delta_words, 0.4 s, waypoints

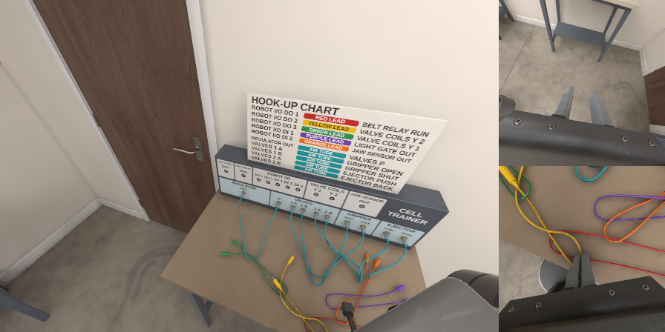R 238 755 121, -9 94 33, 97 0 26, 2. L -625 585 -254, -63 73 25, 37 0 93, 30. Base. Head -21 40. Camera 1626, 0 64 77, 100 0 0

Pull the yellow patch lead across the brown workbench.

R right 0 close 2 L right 0 B500500500
